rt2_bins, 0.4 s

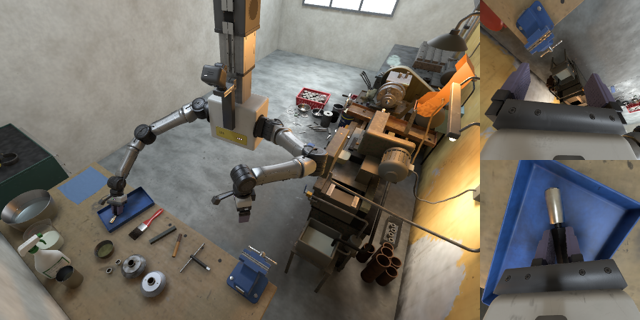R 678 -440 907, 49 15 -86, 29 -96 0, 21. L 556 315 1304, 3 -2 -100, -78 -62 -1, 94. Base. Camera 1018 558 2075, -63 -34 -70, -47 88 0

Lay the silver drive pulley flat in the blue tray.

0 128 128 128 128 128 128 115 128 128 128 128 128 128 0 128 128 128
